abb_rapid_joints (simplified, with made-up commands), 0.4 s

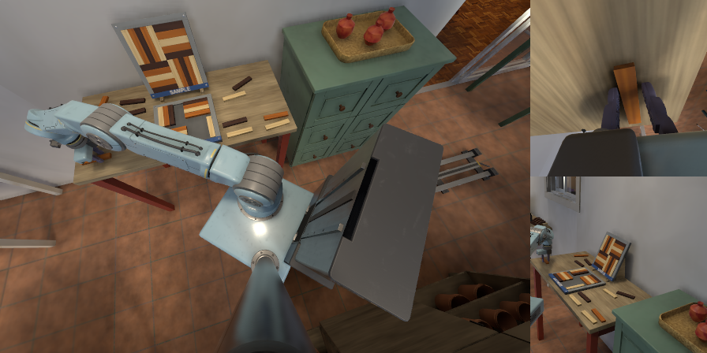R joints -9 76 9 36 -33 81 126, 762 148 20, 0 0 -100, -72 70 0, 30. Torso joints 484. Camera -33 135 685, 17 -32 -93, -88 -48 0
MoveAbsJ [-9.4,75.9,9.2,36.2,-32.8,80.8,126.3], v10, fine, tool0;
g_MoveTo 30.0;
Set_torso [483.6];

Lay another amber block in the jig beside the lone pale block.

MoveAbsJ [-9.4,75.7,9.2,36.8,-32.7,80.3,126.5], v10, fine, tool0;
g_MoveTo 0.0;
